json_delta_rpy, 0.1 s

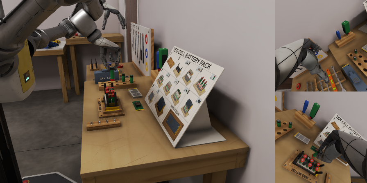R 499 -62 188, 1 1 -100, 100 4 1, 5, tips 16 35 134, 18 63 135, 7 48 68, -11 47 60. L 560 368 326, 0 0 -100, -100 0 0, 104, tips 9 10 133, 25 -112 135, 6 -113 135, -11 -113 131. Base. Camera 419 -1038 448, 18 91 -36, 98 -21 -2

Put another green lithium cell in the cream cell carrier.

{"right": {"position": {"x": -2.0, "y": -10.6, "z": -7.3}, "rotation": {"roll": -0.1, "pitch": -0.1, "yaw": -0.8}, "grip": 0.00}}
